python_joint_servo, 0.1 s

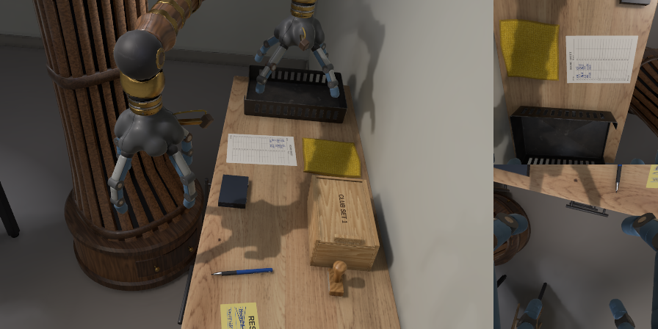R joints -43 84 99 97 -81 -82 22, 709 -266 203, 1 2 -100, 22 -97 -2, 165, tips 0 -94 179, 91 0 179, 0 91 179, -91 0 179. L joints 57 65 -84 118 68 -104 150, 605 243 237, 3 -1 -100, 7 -100 1, 195, tips 0 137 159, 138 0 162, 0 -138 162, -138 0 162. Torso joints 453. Camera 1329 -591 816, -56 53 -63, 65 76 6
right.servo_j([-0.757, 1.462, 1.736, 1.689, -1.420, -1.431, 0.392])
right.gripper.move(0.165)
right.move_thumb(0.000, -0.094, 0.179)
right.move_index(0.091, 0.000, 0.179)
right.move_middle(0.000, 0.091, 0.179)
right.move_ring(-0.091, 0.000, 0.179)
left.servo_j([0.990, 1.130, -1.474, 2.051, 1.186, -1.821, 2.622])
left.gripper.move(0.195)
left.move_thumb(0.000, 0.137, 0.159)
left.move_index(0.138, 0.000, 0.162)
left.move_middle(0.000, -0.138, 0.162)
left.move_ring(-0.138, 0.000, 0.162)
torso.move(0.453)

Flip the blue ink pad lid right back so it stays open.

right.servo_j([-0.734, 1.449, 1.728, 1.550, -1.421, -1.416, 0.427])
right.gripper.move(0.151)
right.move_thumb(0.000, -0.088, 0.179)
right.move_index(0.081, 0.000, 0.179)
right.move_middle(0.000, 0.081, 0.179)
right.move_ring(-0.081, 0.000, 0.179)
left.servo_j([0.960, 1.147, -1.547, 2.100, 1.204, -1.779, 2.641])
